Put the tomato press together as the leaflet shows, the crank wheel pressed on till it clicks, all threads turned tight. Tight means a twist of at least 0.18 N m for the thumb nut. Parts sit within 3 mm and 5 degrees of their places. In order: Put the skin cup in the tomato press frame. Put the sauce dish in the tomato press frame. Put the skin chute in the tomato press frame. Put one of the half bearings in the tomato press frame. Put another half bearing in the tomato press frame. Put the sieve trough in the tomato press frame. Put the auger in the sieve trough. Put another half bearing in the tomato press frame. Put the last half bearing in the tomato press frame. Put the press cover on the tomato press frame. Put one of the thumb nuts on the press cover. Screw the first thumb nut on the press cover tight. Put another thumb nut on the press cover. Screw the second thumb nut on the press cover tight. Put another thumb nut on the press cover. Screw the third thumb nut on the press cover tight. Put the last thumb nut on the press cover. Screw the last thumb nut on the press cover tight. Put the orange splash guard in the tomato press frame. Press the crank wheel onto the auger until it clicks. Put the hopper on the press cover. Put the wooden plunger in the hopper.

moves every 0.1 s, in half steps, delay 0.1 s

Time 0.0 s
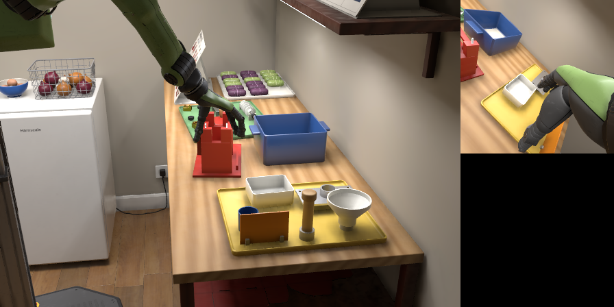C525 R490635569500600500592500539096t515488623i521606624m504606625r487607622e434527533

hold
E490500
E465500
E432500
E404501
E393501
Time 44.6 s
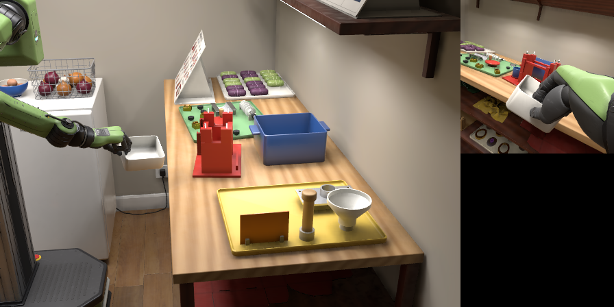C525 R415668617530584545587456524000t515539624i523555625m506553626r490543556e322601570

R529522507487528477500
R530524511486528480500
R532526520486530486500
R535530533485532489500
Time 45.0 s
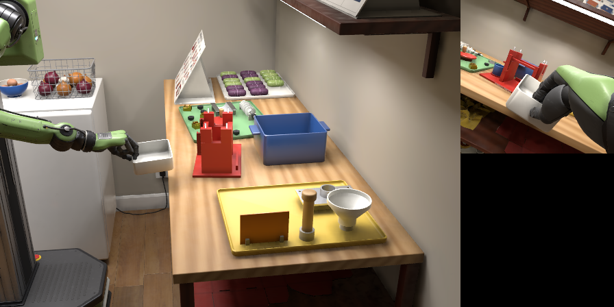C525 R422674618549582528584446511000t515539624i523554625m506553626r490543556e313622581

R539530551485532494500
R540528573487530500500
R539522595491524508500t499510496m500495497
R533512603492516512500
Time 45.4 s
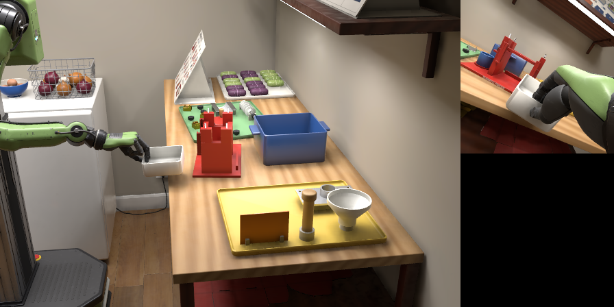C525 R432680635552585508585448497000t515539624i523554625m506553626r490543556e313647609

R527502602496506514500
R520496590499500511500
R511492574500498510500
R506494545i500495498
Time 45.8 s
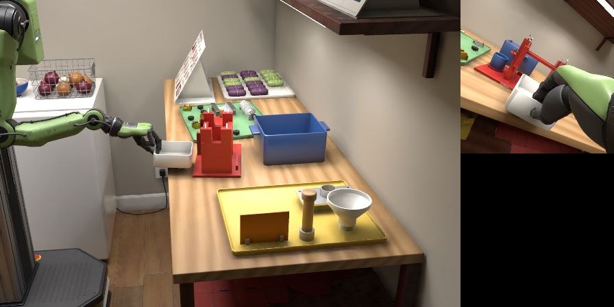C525 R436679652545589507589455497000t514539624i523554625m506553626r490543556e320657633

hold
hold
R497500500
hold
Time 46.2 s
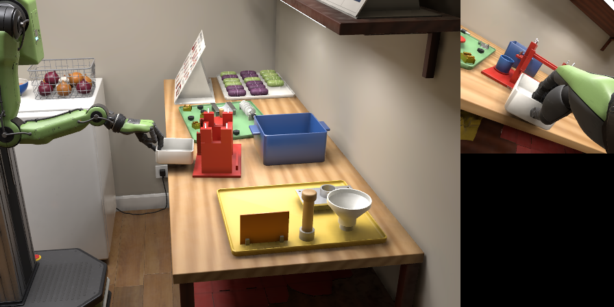C525 R435679653545589507589455497000t514539624i524554625m506554626r490543556e321658636

hold
R500500503510504500500
R503504503519508498500t501510497m499493497
R507510502519508498500
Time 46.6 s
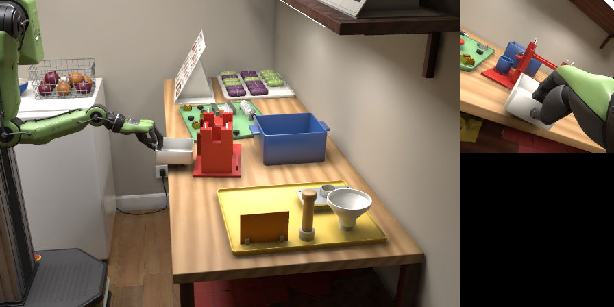C525 R436680653546588513589455490000t515539624i524554625m506553626r490543556e320658636

R514512501514508499500
R528512500509504498500
R541510500500502497500
R551506499t501513495m500496497
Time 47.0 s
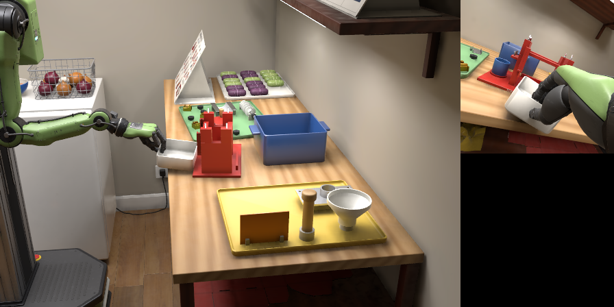C525 R439682654547587516588455486003t515532625i523550623m506549624r490543556e323658637

R566508498496500498500t501516495i499500500m500500499
R576510494t500519496i500502501m500503501r500500501
R567512496497500500500t500509498i499498500m500501500r500499502
R556492495496500495500t496516495i500499500
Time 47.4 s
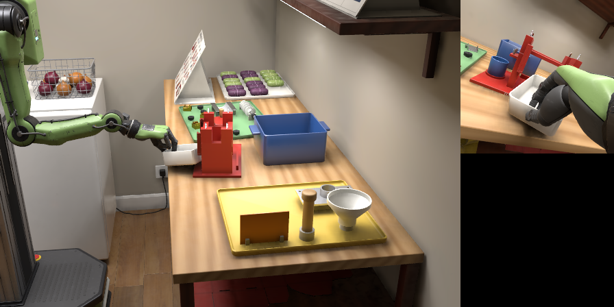C525 R451684654546588514589456486011t522524627i523551624m506550623r490543557e334658639

R553488492495500494500t494524494m500499500
R558490489t493528494m500499500
R564494489496500495500t492531493i500499500m500498500r500501499
R564492486495500497500m500499499
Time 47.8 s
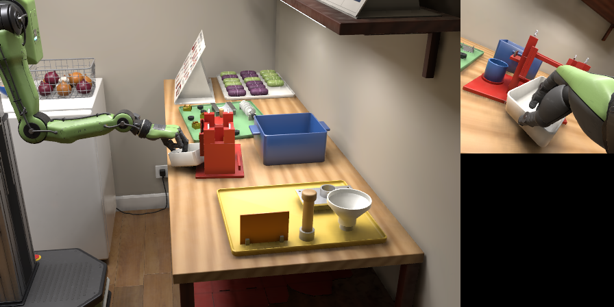C525 R460684655547587513588454487017t532518627i523550624m506548623r490542558e343656641

R560490484
R554494487496500495500r500500499
R550496492i500500499
R537498488
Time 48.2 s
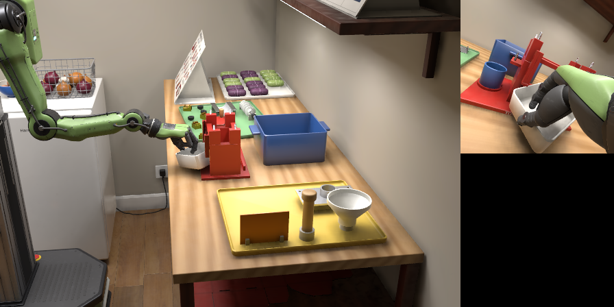C525 R467683655548587511588454487016t530517627i523549623m506548622r490543556e350654643

hold
hold
R521502488
hold
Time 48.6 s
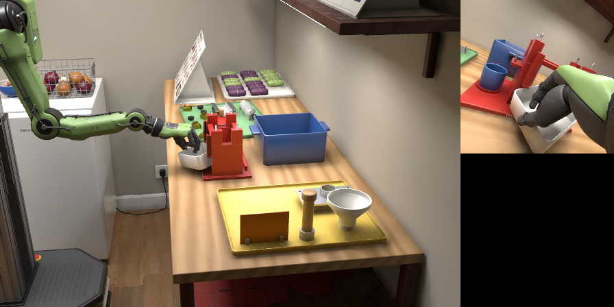C525 R468683654548587511588454487015t529518627i523549623m506548622r490543556e351654643

R518502490
hold
hold
hold
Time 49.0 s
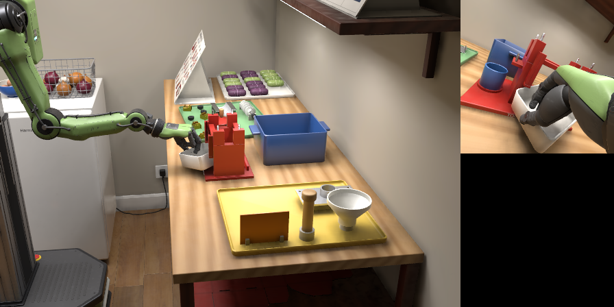C525 R468683654548587511588454487011t526522627i523549623m506548622r490543556e351654643

hold
hold
hold
hold
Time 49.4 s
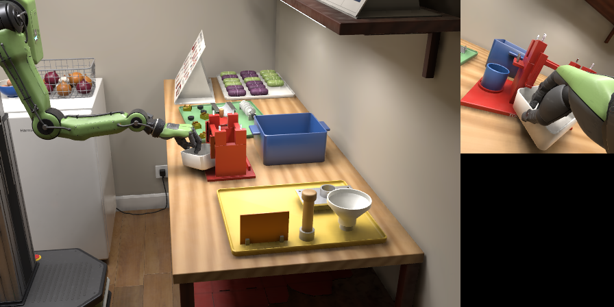C525 R469683654548587511587453487006t525527626i523549623m506548622r490543556e352654643

hold
hold
hold
hold
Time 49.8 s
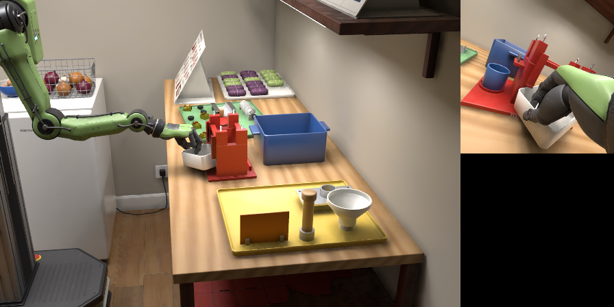C525 R469683654548587511587453487004t524529626i523549623m506548622r490543556e352654643

hold
hold
hold
hold
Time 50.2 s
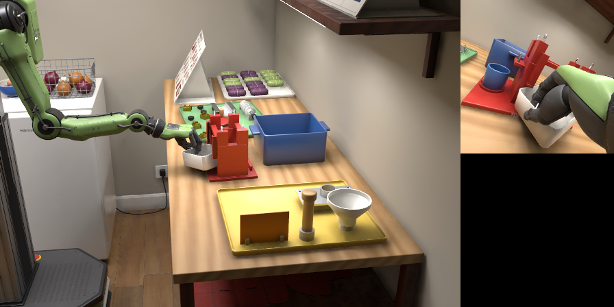C525 R469683654548587511587453488003t523531626i523550623m506548622r490543556e352654643

Rt494520494
Ri500499500
hold
Rt495519494
R502496496
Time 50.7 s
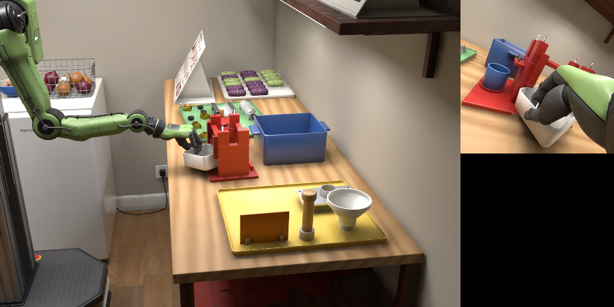C525 R469683653548587511587453487003t522531626i523550623m506548622r490543556e352654642

R492496499i499498499
R483498501499498498500i499497499
R474498503t495515495i499494498
R471500506t496512496
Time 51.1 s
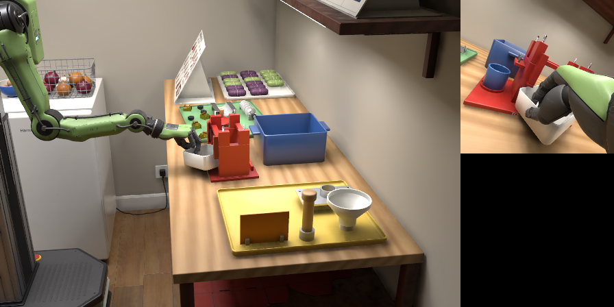C525 R467683653549587511587452488000t521536625i523554625m506548622r490543556e348655642

R471498506500498500500
R472498507
R474498509
R479500507t498511497i497491496
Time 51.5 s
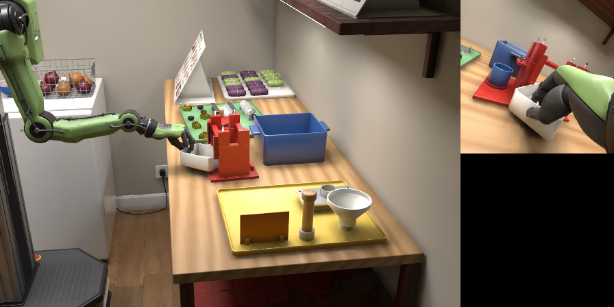C525 R461683654549587511587453489000t521536625i524554625m506548622r490543556e343656642

hold
R497498503500500500500
Rt499511496i499490496m500499500
hold
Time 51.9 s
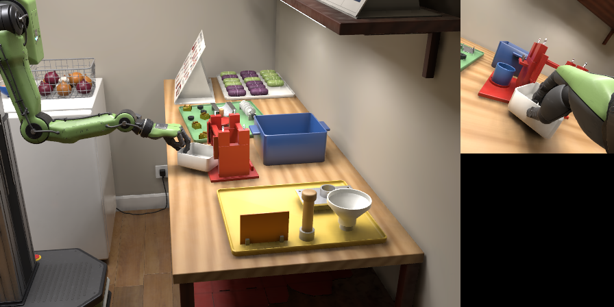C525 R459683655548587512587453489000t520536625i522553625m506548622r490543556e342657642

R495500497
R484498490t500511497i498491496
R476498484
R472498482499500498500i497490496
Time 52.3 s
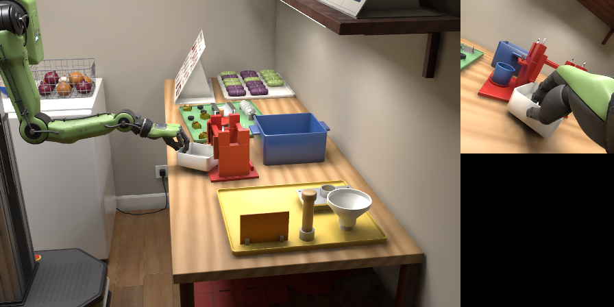C525 R457683653549587512587453489000t521536625i523553625m506548623r490543556e339657640

R472498482
R472496482500502500500
R475496479
R475496479
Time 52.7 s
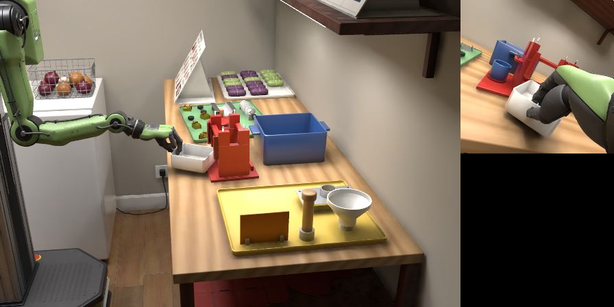C525 R451682650549587511587452488000t521536625i522552625m506549623r490543556e333657635

R475496479
R475494479499500498500
R476492481
R476492481
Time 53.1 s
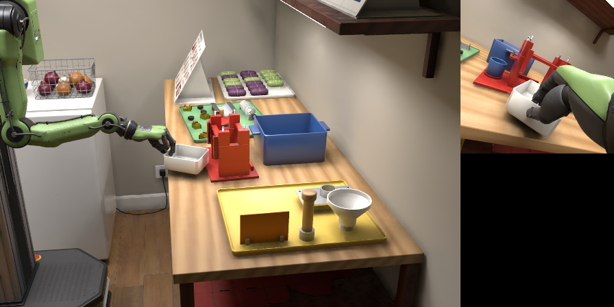C525 R446681645549586510587452488000t520536625i522552625m506549623r490543556e328656630

R481494487
R492498494500500500500
hold
R500500500t500512496i499491496m500497498
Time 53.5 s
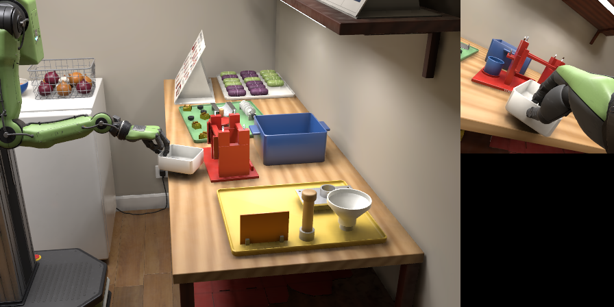C525 R443680643549586510587452488000t520536625i522552625m506549623r490543556e326656627

hold
R500508500
R502522499
R502530499500498497500
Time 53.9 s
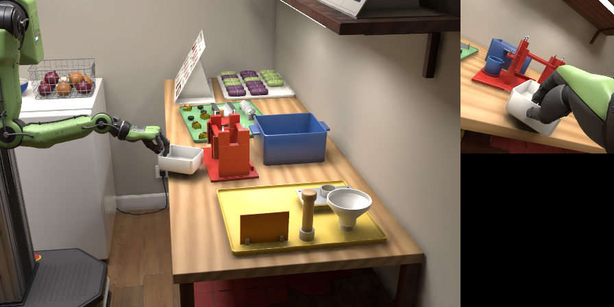C525 R443682643549586510587452488000t520536625i522552624m506549623r490543556e326656628

R502526499
R500518500
hold
hold
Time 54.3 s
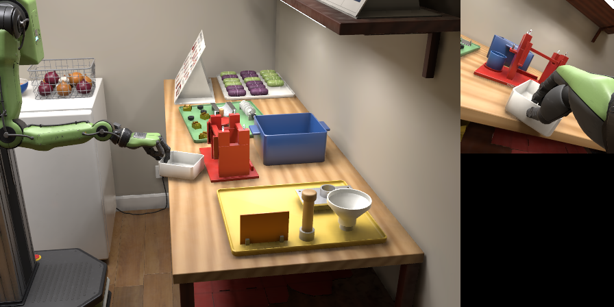C525 R443687643550586511586451488000t520536625i522552624m506548623r490543556e325656628

hold
R500500500t500506498i499496498m500499499
Rt499500500i500499500m500500501
Rt500498500i500501500m500502500
Rt500497500i500503500m500503500
Rt500496500i500504500m500504500
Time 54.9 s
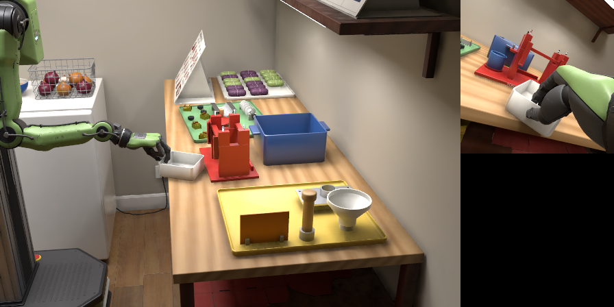C525 R443687643550586511586451488004t521534625i522554625m506550623r490543556e325656628

Rt498494500i500508500m500510501r500499502
Rt497496499i501507500m500510501r500499505
Rt496499499i501506500m500509501r500497506
Rr500498506
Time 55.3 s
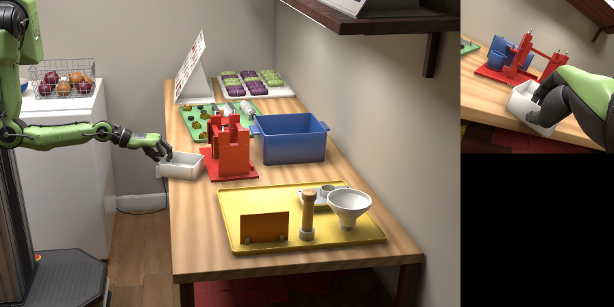C525 R443687643550586511586451488017t518529624i523562625m506561624r490541560e325656628

Rt497501500m500502501r500499505
hold
hold
R500494500r500500501
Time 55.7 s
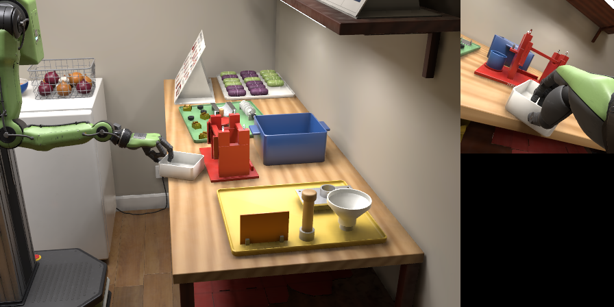C525 R443687643550586510586451488018t515530624i523563625m506563625r490540565e325656628

R500482500
R500470500
R500458500
R500464500500502500500
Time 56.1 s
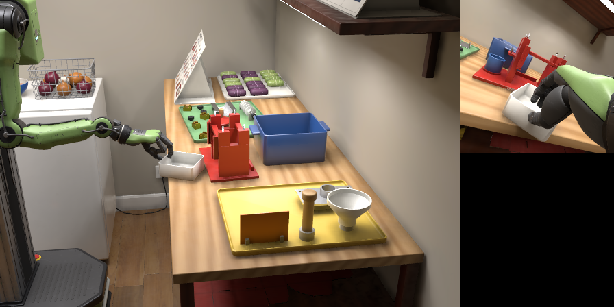C525 R443681643551586510586451488018t515530624i523563625m506563625r490540566e326656627

hold
R501496502
hold
hold
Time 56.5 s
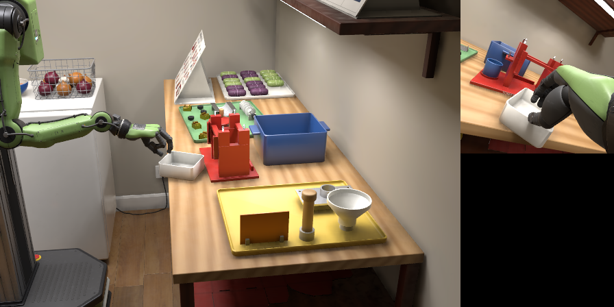C525 R443679643550586510586451488018t515530624i523563625m506563625r490540566e326656627

hold
R498478501t500496500i500505500m500505500
R496462495500502500500t500492500i500508500m500508500
R479470471499506508500t500493500m500508500
R458496446500512516500
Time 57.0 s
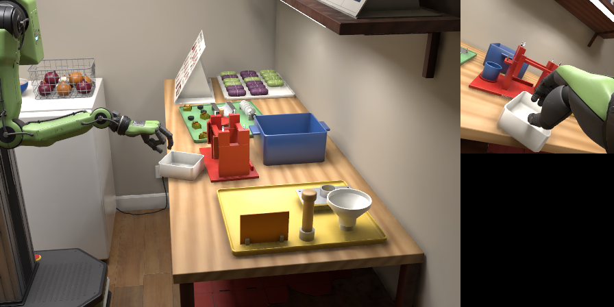C525 R443674642550586509586451487029t515525624i523569625m506569625r490540566e326654623

R444512429499516521500
R436518423499520524500
R434514420499522524500
R433510423498522523500
